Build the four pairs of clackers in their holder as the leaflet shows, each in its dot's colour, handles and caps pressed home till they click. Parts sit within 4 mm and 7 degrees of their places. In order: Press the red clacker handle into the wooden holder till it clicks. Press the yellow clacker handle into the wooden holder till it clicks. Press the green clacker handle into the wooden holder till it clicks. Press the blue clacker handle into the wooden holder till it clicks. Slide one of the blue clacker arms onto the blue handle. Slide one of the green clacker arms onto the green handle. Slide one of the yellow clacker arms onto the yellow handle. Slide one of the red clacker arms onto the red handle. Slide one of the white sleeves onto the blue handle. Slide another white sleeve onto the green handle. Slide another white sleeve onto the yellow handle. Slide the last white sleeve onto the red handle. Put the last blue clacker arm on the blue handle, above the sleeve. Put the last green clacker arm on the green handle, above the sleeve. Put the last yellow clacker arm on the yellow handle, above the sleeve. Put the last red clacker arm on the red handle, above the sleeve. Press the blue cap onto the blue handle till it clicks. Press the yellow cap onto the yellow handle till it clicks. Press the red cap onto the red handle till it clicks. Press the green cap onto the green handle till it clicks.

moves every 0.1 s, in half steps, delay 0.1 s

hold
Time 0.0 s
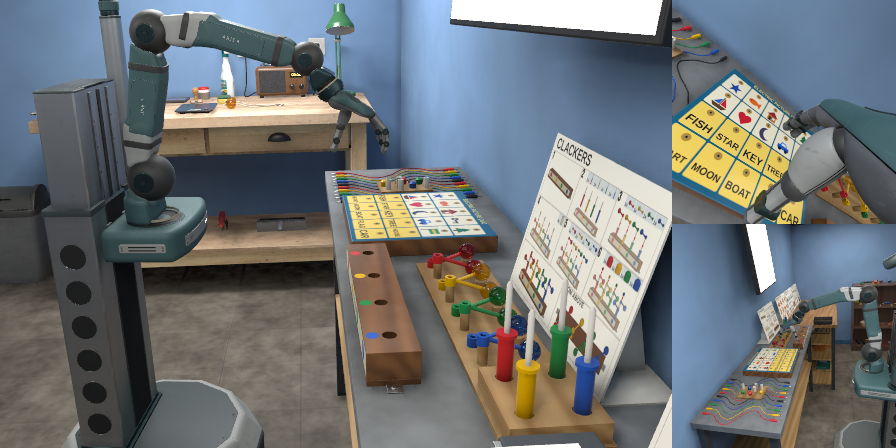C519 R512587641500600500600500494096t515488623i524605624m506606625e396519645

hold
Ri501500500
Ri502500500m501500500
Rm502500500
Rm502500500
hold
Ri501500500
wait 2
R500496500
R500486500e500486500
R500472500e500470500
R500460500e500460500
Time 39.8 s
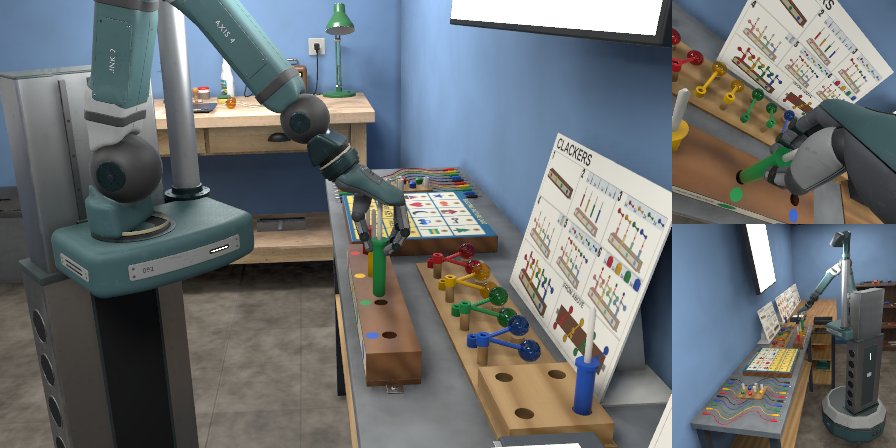C519 R516598505500600500599500483014t515530624i523559625m506559625e426483517

R502512501497494497500
R502512501495494495500
R501514502
R498518501
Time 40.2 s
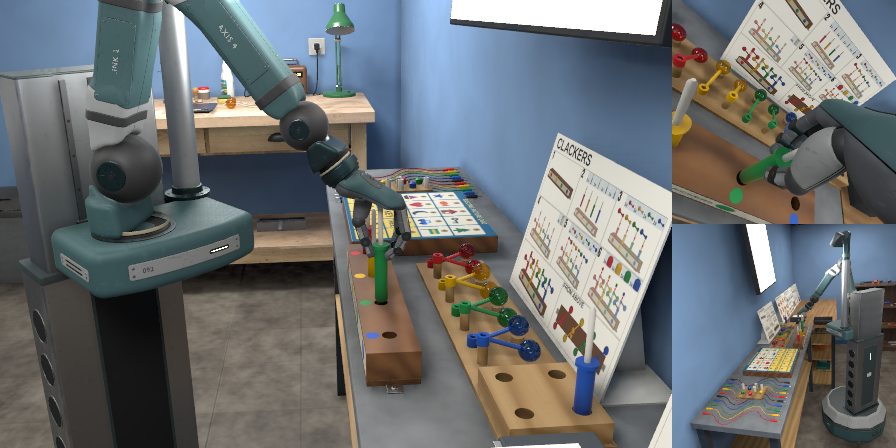C519 R517601505502600497599497487014t515530624i523559625m506559625e428483517

R500530500
R500540500
R500544500
R500542500
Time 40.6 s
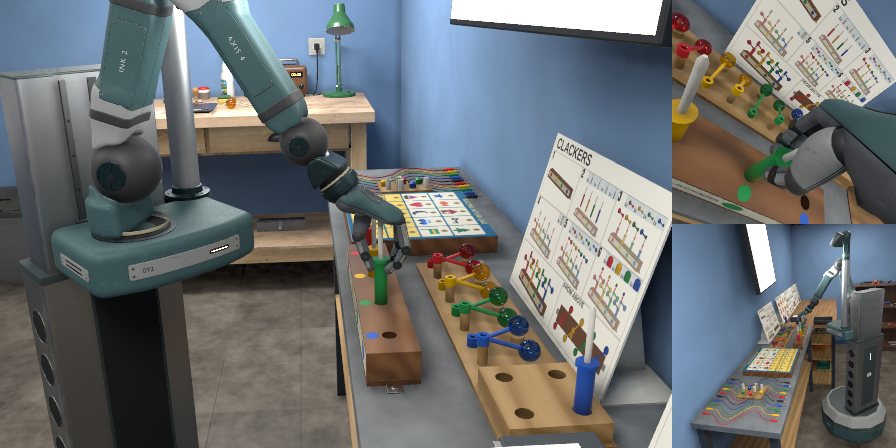C519 R517608505502600497599497487014t515530624i523559625m506559625e434485516

R500532500
R500522500
R498516501
R498520501
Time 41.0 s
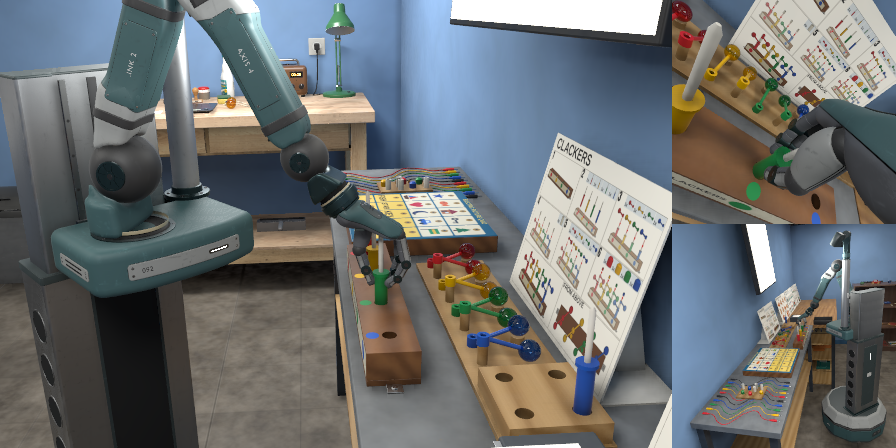C519 R517613505503600497599497487014t515530624i523558625m506559625e440487515

R500520500
hold
hold
R498506499t501513497i499494498m500495498
R498492499t501504499i500498499m500498499
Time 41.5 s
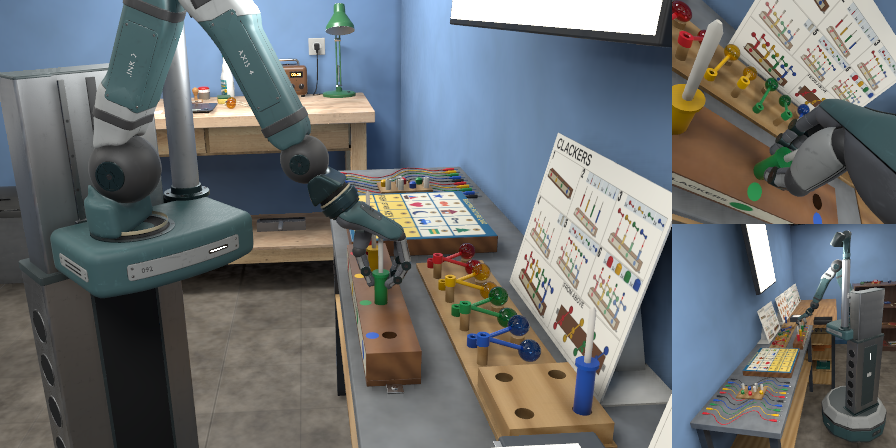C519 R517613505503600497599497487014t515529624i523557625m506558624e441487515

R498476499t500499500i500501500m500501500
R501458496t500497500i500503500m500503500
R510450483499502498500t500495500i500505500m500504500
R522446465499506496500t500485499i500514499m500515498
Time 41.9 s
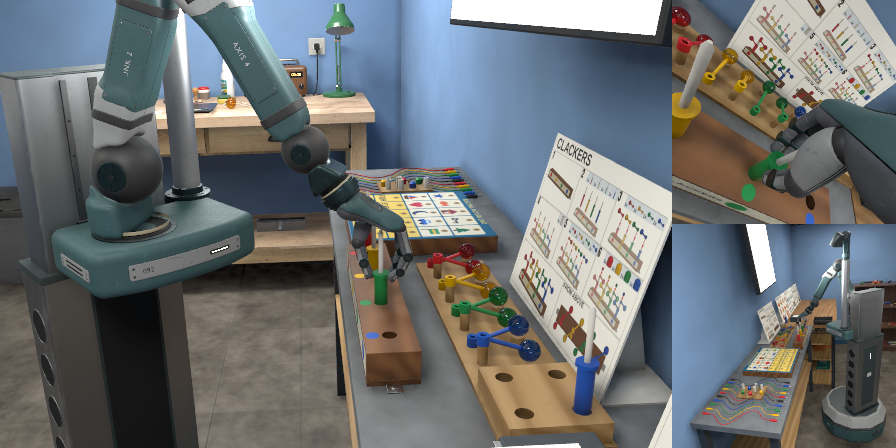C519 R517608505502600497599497487023t515524625i524562626m506563626e436486515

R537456444497510497500t500479500i499523500m500522500
R549462429497512497500t500485500i500522500m500521500
R556466418497512497500i500513500m500511500
R558468416497512497500
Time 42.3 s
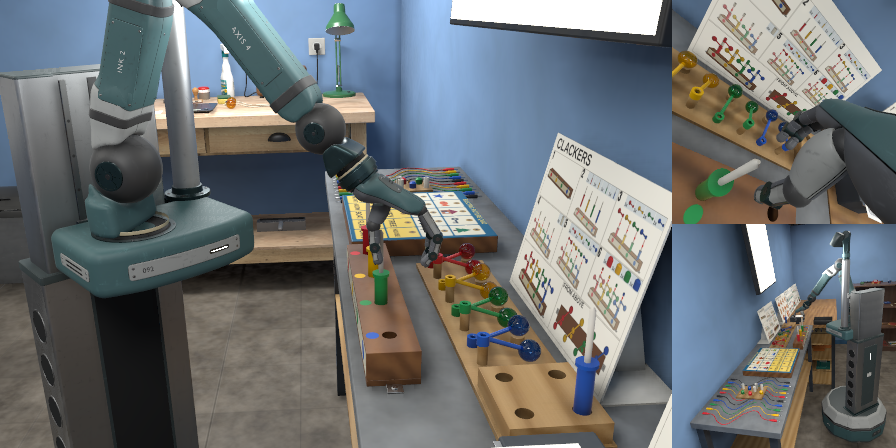C519 R526598493505600495598494479062t515507624i523584625m506584625e434485514

R560470417497510497500
R564472416497510497500
R564474416498510499500
R564476416498510501500
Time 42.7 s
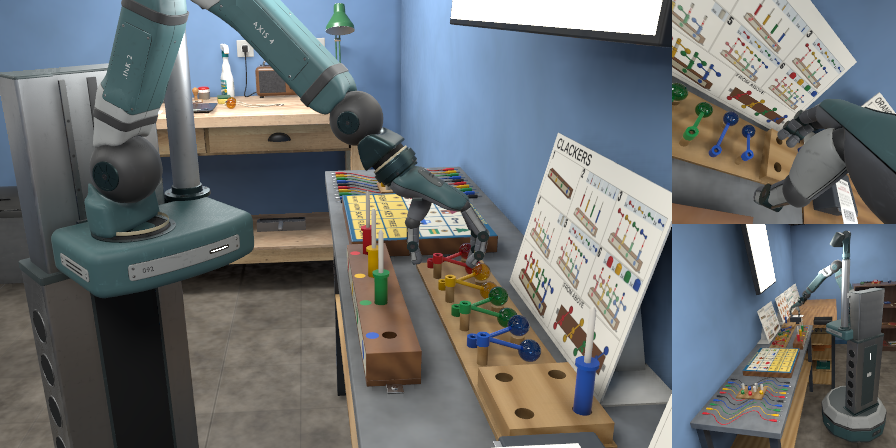C519 R540592475505600493596493472064t515507624i524586625m506586625e441488509

R566478416500510500500
R567482418500510500500
R567484418501510502500
R566486416502510501500
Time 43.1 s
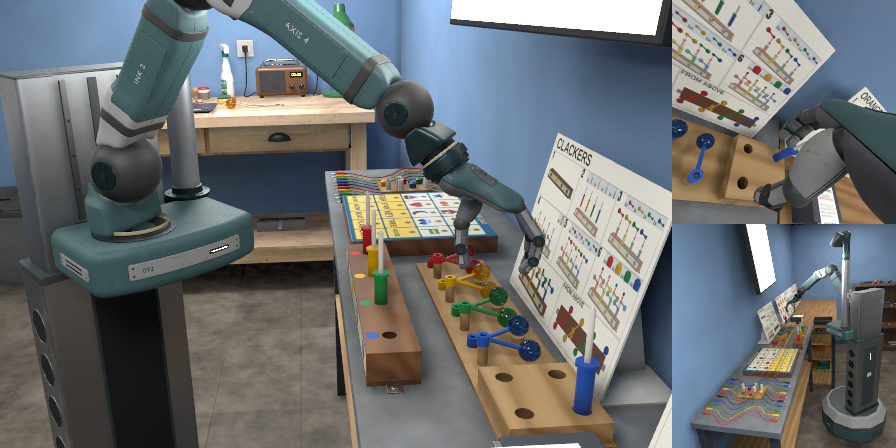C519 R554588458504600493593494465064t515507624i524586625m506586625e452494502

R566490416504512501500
R566494416504514501500
R559498422506512500500
R551502430507512502500
